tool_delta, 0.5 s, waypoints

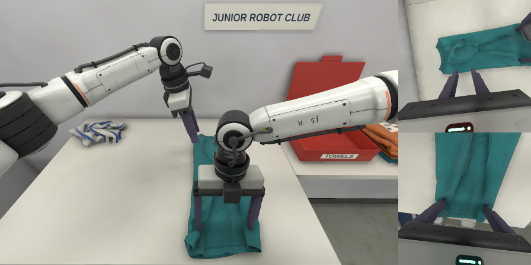R 63 448 182, 0 98 -21, 100 0 0, 115. L -13 363 423, 25 97 1, 0 0 -100, 40. Base. Head 0 40. Camera 1249, 0 64 76, 100 0 0

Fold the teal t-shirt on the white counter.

R496500505502500500500 L500500500 B500500500 E500500
